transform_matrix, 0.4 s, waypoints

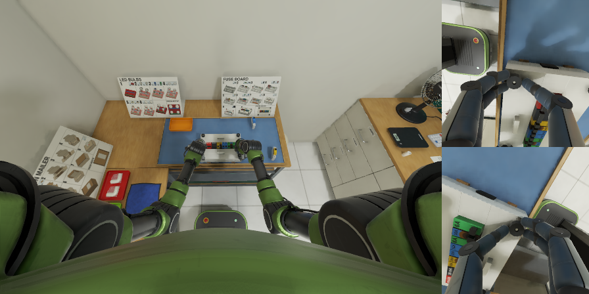R 517 -121 93, 0 0 -100, -86 -51 0, 21, tips 0 -19 145, 12 18 147, -12 19 147. L 514 122 93, 0 -1 -100, 100 5 0, 20, tips 0 20 145, 12 -18 147, -12 -17 147. Base. Head 0 63. Camera 96 0 1027, 45 0 -89, 0 -100 0
right matrix: 0.505 -0.863 0.000 0.517 -0.863 -0.505 -0.002 -0.121 0.002 0.001 -1.000 0.093; gripper: 0.021; thumb: 0.000 -0.019 0.145; index: 0.012 0.018 0.147; middle: -0.012 0.019 0.147
left matrix: -0.049 0.999 0.003 0.514 0.999 0.049 -0.007 0.122 -0.007 0.003 -1.000 0.093; gripper: 0.020; thumb: 0.000 0.020 0.145; index: 0.012 -0.018 0.147; middle: -0.012 -0.017 0.147
base: 0.000 0.000 0.000
head: 0.001 1.098

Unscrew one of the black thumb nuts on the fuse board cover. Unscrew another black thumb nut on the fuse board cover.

right matrix: 0.903 -0.429 -0.002 0.515 -0.429 -0.903 -0.002 -0.121 -0.001 0.002 -1.000 0.093; gripper: 0.000; thumb: 0.000 0.007 0.132; index: 0.012 -0.003 0.138; middle: -0.012 -0.002 0.137
left matrix: -0.603 0.798 -0.001 0.514 0.798 0.603 -0.004 0.122 -0.003 -0.004 -1.000 0.093; gripper: 0.000; thumb: 0.000 -0.013 0.127; index: 0.012 0.007 0.134; middle: -0.012 0.008 0.134
head: 0.017 1.089
